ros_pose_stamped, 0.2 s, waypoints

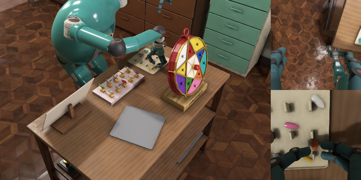R 508 -1 22, 0 0 -100, 99 -15 0, 18, tips 0 -18 130, 12 17 131, -12 17 130. L 362 379 211, 1 0 -100, 0 -100 0, 126, tips 0 75 145, 12 -74 147, -12 -74 147. Base. Camera 1063 -1255 1090, -35 64 -68, 87 50 2
right_pose: {position: {x: 0.5080, y: -0.0007, z: 0.0223}, orientation: {x: 0.759, y: 0.651, z: 0.003, w: 0.000}}
right_gripper: {position: 0.0183}
right_thumb: {thumb_x: 0.0000, thumb_y: -0.0184, thumb_z: 0.1298}
right_index: {index_x: 0.0115, index_y: 0.0170, index_z: 0.1305}
right_middle: {middle_x: -0.0115, middle_y: 0.0170, middle_z: 0.1303}
left_pose: {position: {x: 0.3618, y: 0.3787, z: 0.2108}, orientation: {x: 1.000, y: 0.000, z: 0.004, w: 0.001}}
left_gripper: {position: 0.1261}
left_thumb: {thumb_x: 0.0000, thumb_y: 0.0751, thumb_z: 0.1454}
left_index: {index_x: 0.0115, index_y: -0.0741, index_z: 0.1465}
left_middle: {middle_x: -0.0115, middle_y: -0.0741, middle_z: 0.1465}
base: {forward: 0.0000, left: 0.0000, turn_left: 0.000}

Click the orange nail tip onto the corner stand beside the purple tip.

right_pose: {position: {x: 0.5070, y: 0.0011, z: 0.0123}, orientation: {x: 0.759, y: 0.651, z: 0.002, w: 0.000}}
right_gripper: {position: 0.0198}
right_thumb: {thumb_x: 0.0000, thumb_y: -0.0186, thumb_z: 0.1302}
right_index: {index_x: 0.0115, index_y: 0.0180, index_z: 0.1310}
right_middle: {middle_x: -0.0115, middle_y: 0.0180, middle_z: 0.1303}
left_pose: {position: {x: 0.3618, y: 0.3786, z: 0.2108}, orientation: {x: 1.000, y: 0.000, z: 0.004, w: 0.001}}
